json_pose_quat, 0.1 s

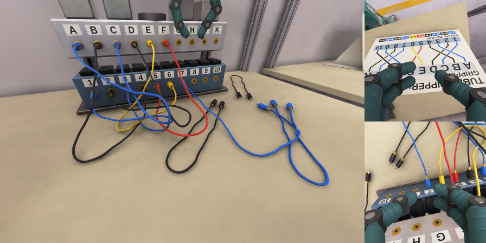R 535 -184 195, 3 6 -100, 15 99 6, 22, tips 0 -20 146, 12 19 147, -12 19 146. L 264 454 362, -1 1 -100, 30 95 1, 27, tips 0 22 146, 12 -21 147, -12 -21 147. Base. Head -20 35. Camera 190 -30 197, 77 -28 -58, -34 -94 0
{"right": {"position": [0.535, -0.184, 0.195], "rotation": [0.014, 0.075, 0.997, 0.030], "gripper": 0.022, "thumb": [0.000, -0.020, 0.146], "index": [0.012, 0.019, 0.147], "middle": [-0.012, 0.019, 0.146]}, "left": {"position": [0.264, 0.454, 0.362], "rotation": [0.007, -0.153, -0.988, -0.005], "gripper": 0.027, "thumb": [0.000, 0.022, 0.146], "index": [0.012, -0.021, 0.147], "middle": [-0.012, -0.021, 0.147]}, "base": [0.000, 0.000, 0.000], "head": [-0.350, 0.619]}

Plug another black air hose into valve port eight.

{"right": {"position": [0.521, -0.231, 0.173], "rotation": [0.009, 0.223, 0.975, 0.016], "gripper": 0.026, "thumb": [0.000, -0.021, 0.146], "index": [0.012, 0.020, 0.147], "middle": [-0.012, 0.021, 0.146]}, "left": {"rotation": [0.007, -0.153, -0.988, -0.006], "index": [0.012, -0.021, 0.146], "middle": [-0.012, -0.022, 0.146]}}
